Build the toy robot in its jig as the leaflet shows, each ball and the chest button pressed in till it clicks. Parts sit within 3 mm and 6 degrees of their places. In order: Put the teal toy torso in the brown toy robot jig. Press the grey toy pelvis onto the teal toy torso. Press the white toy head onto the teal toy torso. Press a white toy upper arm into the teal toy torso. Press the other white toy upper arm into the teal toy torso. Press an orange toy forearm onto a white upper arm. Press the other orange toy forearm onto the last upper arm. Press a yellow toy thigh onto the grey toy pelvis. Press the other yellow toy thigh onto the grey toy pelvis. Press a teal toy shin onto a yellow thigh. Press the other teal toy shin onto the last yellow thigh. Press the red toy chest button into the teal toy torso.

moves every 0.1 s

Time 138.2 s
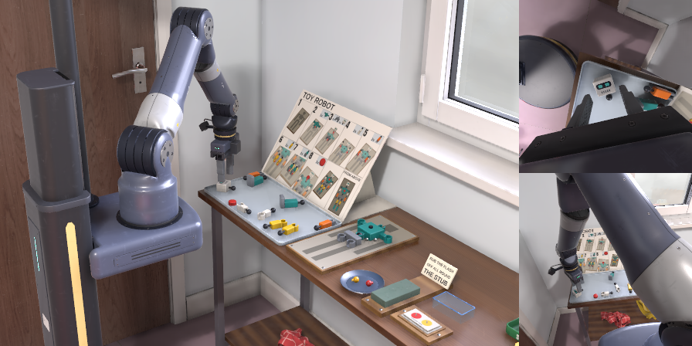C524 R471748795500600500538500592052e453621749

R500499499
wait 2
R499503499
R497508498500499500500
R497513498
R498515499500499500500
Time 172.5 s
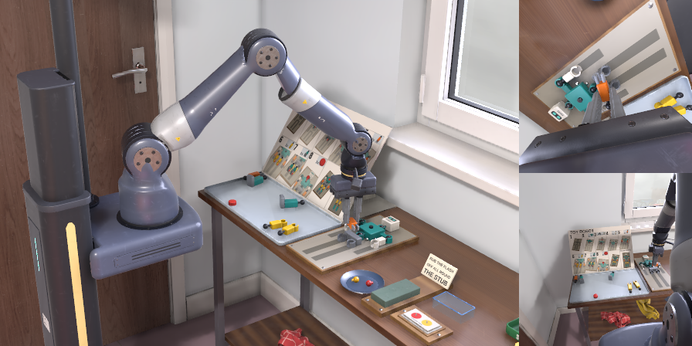C524 R558742711500600501401500483017e498624699

R509500488499547500500
R508500488499546500500
R508501489500545500500
R508501489500544500500
R508502489500539500500
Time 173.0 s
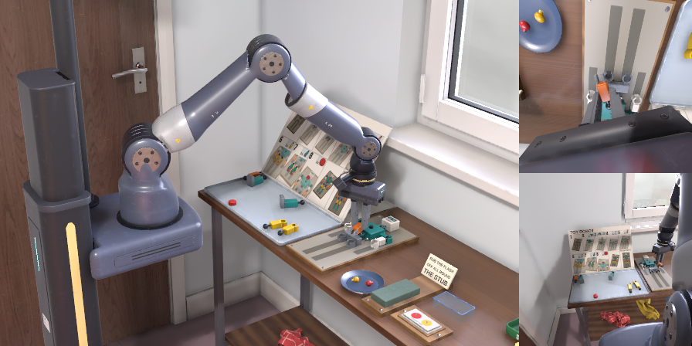C524 R563743705500600500422500563017e501626695

R508502489500533500500
R507504490500524500500
R507506490500515499500
R505508492500507500500
R504507495
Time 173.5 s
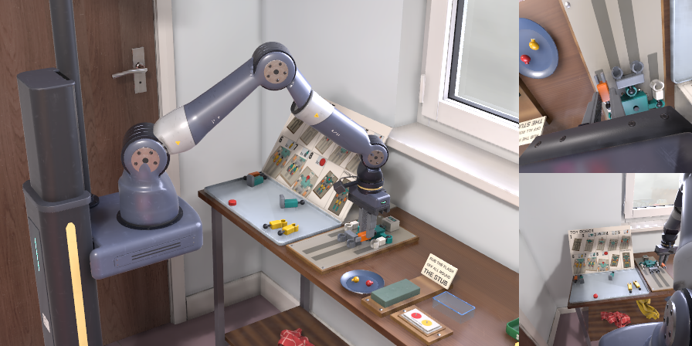C524 R566746700499600501446499584017e504630693

R502504498
hold
hold
R499503500500500499500
R499508499
R498510499
